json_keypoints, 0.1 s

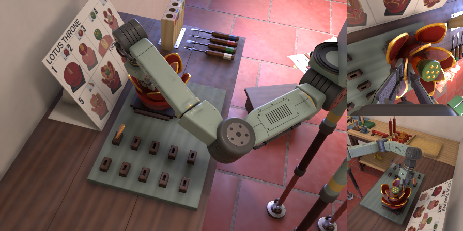R 731 47 153, -10 -33 -94, -30 -89 35, 7. Base. Camera 486 835 971, 13 -63 -76, -97 -26 5
{"arm": {"points": [743.4, 86.4, 265.8, 735.0, 59.0, 148.5, 726.7, 34.8, 158.0]}, "base": [0.0, 0.0, 0.000]}

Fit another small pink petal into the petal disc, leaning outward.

{"arm": {"points": [743.6, 86.2, 263.9, 736.7, 64.0, 144.6, 725.0, 29.8, 157.9]}, "base": [-0.1, 0.1, 0.000]}
